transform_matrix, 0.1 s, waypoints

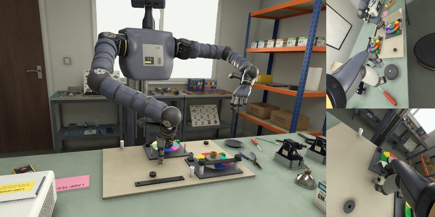R 467 -121 51, 0 0 -100, -94 34 0, 17, tips 15 24 125, 15 69 126, 7 44 74, -10 40 66, -21 39 59. L 401 369 187, 0 0 -100, -34 94 0, 35, tips 15 -22 124, 24 -71 126, 6 -72 125, -10 -40 66, -21 -39 59. Base. Camera 1148 -489 444, -85 47 -24, 47 88 3
right matrix: -0.339 -0.941 0.002 0.467 -0.941 0.339 -0.003 -0.121 0.002 -0.003 -1.000 0.051; gripper: 0.017; thumb: 0.015 0.024 0.125; index: 0.015 0.069 0.126; middle: 0.007 0.044 0.074; ring: -0.010 0.040 0.066; little: -0.021 0.039 0.059
left matrix: -0.940 -0.341 0.000 0.401 -0.341 0.940 -0.004 0.369 0.001 -0.004 -1.000 0.187; gripper: 0.035; thumb: 0.015 -0.022 0.124; index: 0.024 -0.071 0.126; middle: 0.006 -0.072 0.125; ring: -0.010 -0.040 0.066; little: -0.021 -0.039 0.059
base: 0.000 0.000 0.000

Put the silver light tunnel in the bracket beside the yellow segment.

right matrix: -0.324 -0.946 0.004 0.466 -0.946 0.324 -0.001 -0.121 0.000 -0.004 -1.000 0.048
left matrix: -0.941 -0.339 0.003 0.401 -0.339 0.941 -0.003 0.369 -0.001 -0.004 -1.000 0.187; gripper: 0.034; middle: 0.006 -0.071 0.125; ring: -0.010 -0.041 0.066; little: -0.021 -0.039 0.060
base: 0.000 0.000 0.001
